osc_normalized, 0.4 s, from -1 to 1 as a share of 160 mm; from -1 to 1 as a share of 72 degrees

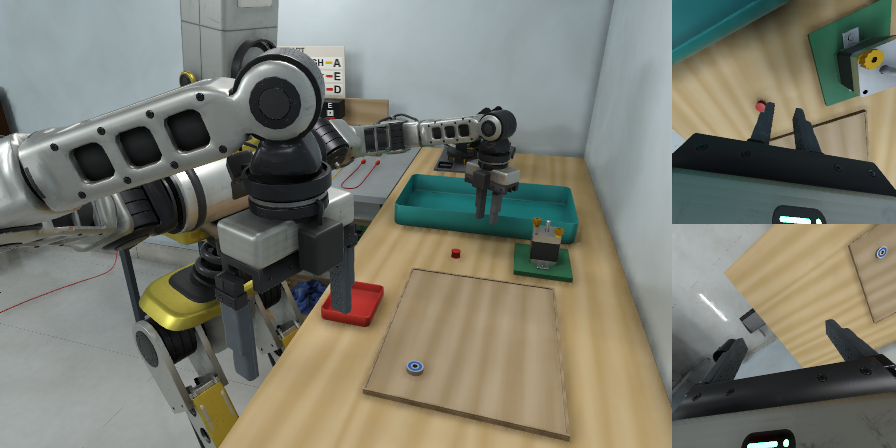R 462 -257 1099, 0 0 -100, 0 100 0, 110. L 309 491 909, 0 0 -100, 97 -24 0, 27. Base. Camera 732 -503 1369, -60 68 -42, 75 66 -3

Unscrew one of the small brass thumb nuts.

[0.000, 0.000, 0.000, 0.000, 0.000, 0.000, -1.00, 0.436, 0.295, 0.113, 0.001, 0.001, -0.254, 0.51, 0.000, 0.000, 0.000]
